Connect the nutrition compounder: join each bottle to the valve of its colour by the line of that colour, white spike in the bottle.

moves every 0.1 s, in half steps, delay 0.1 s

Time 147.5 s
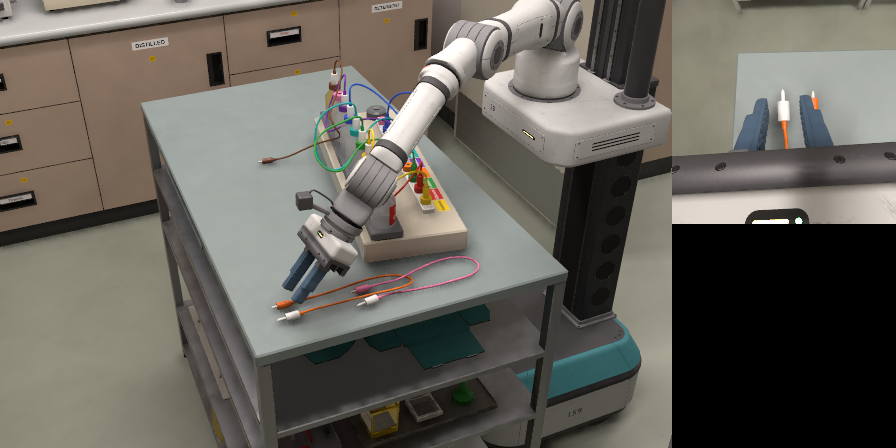C533 R478719530442577472457500590030e561646621

R505548497500502500500
R504536499
R502520500
R500512500500502500470
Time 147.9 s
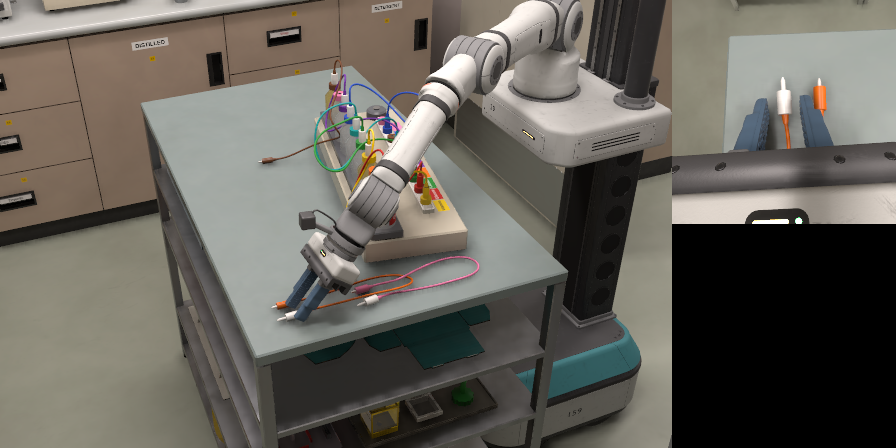C533 R479728530442577473457500591030e561652620

R500506500
R502502500500500500500
hold
hold
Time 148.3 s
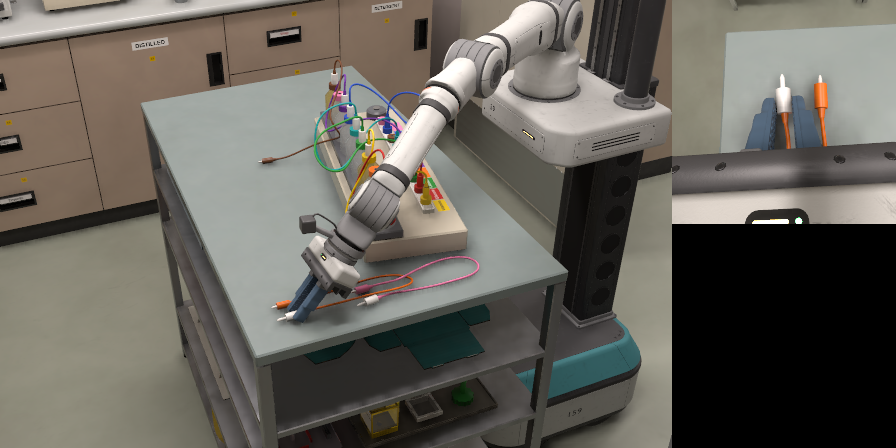C533 R479729530442577473458500591013e561653620

hold
R500494502
R501470504500500498500
R508442512502504492500
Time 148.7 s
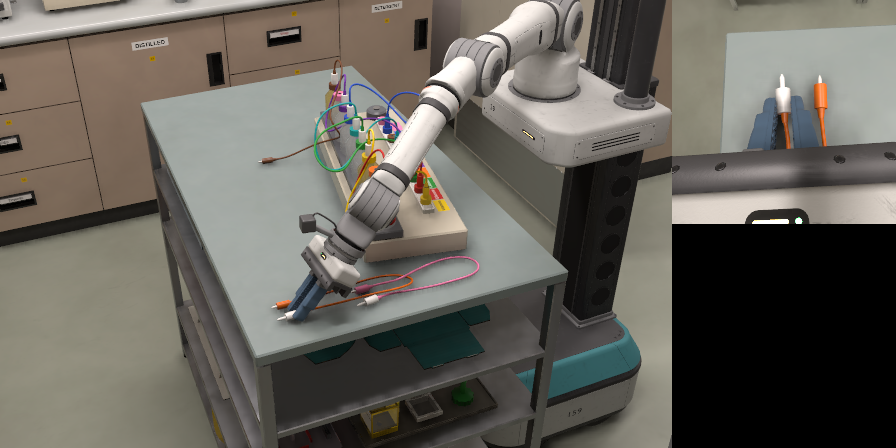C533 R479724530443578474458500591013e561651620

R523422538505512475500
R540420562511520459500
R549424578513522448500
R551430587513522441500
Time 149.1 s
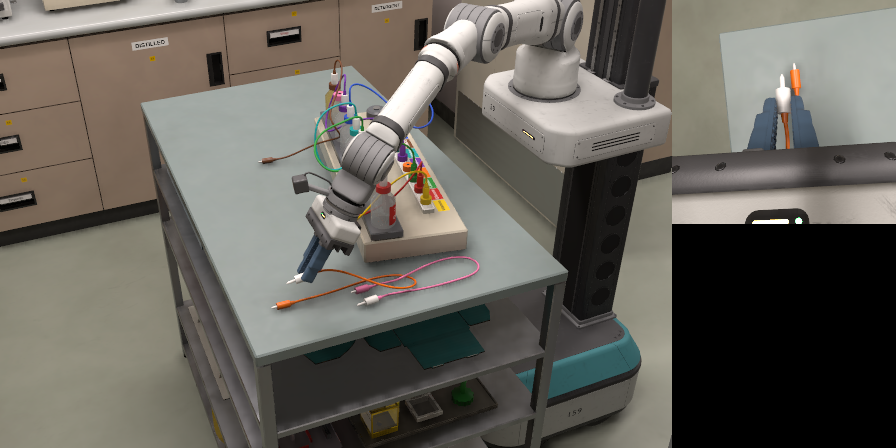C533 R486710542462591485470503595013e560633625

R551434589509520439500
R552436593507520438500
R549436594508520436500
R547436596508518434500
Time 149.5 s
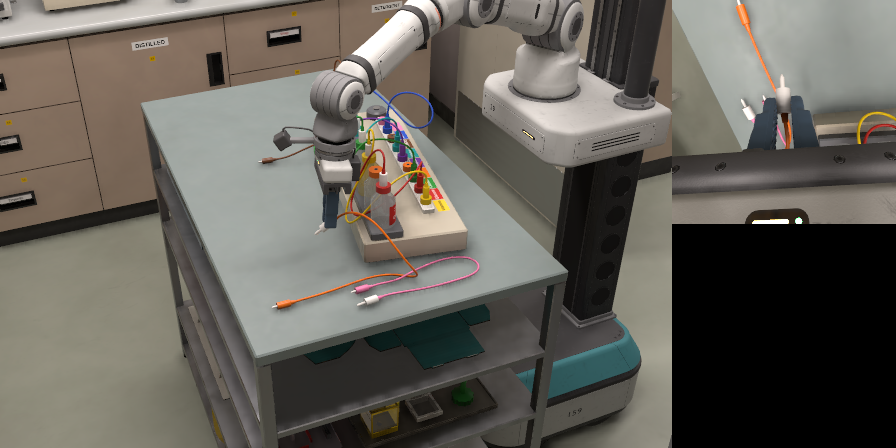C533 R497695561504600493488507599013e555621634

R543438597506518432500
R538438598505518429500
R532442601505518428500
R524452597505518429500
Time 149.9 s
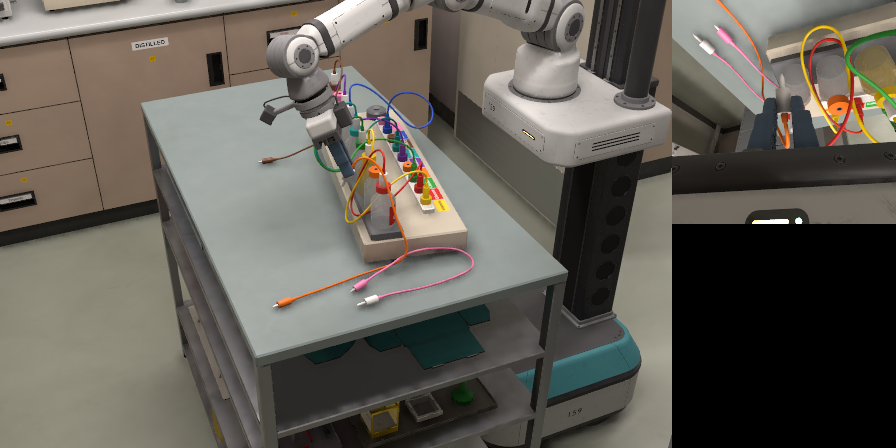C533 R505682582551586493505505600013e546619645

R517486581503514439500
R514520560501510455500
R527528528502506474500
R542518505
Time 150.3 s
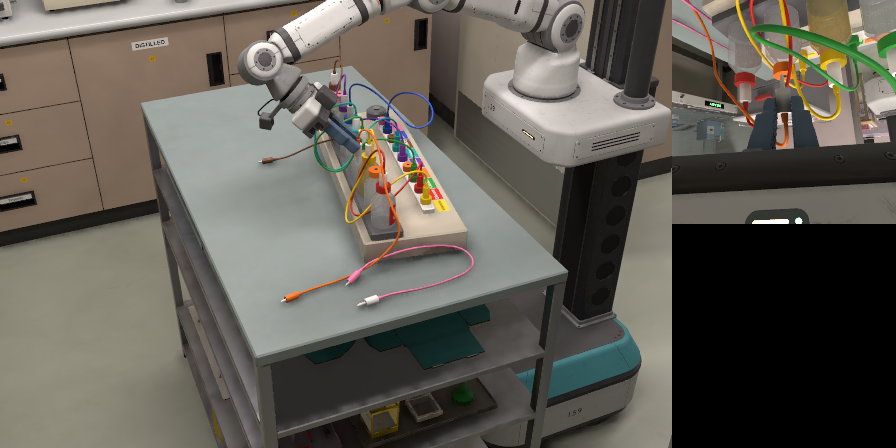C533 R509683595576564488515500599013e539622652

R542504495
R529496496
R513496499
hold
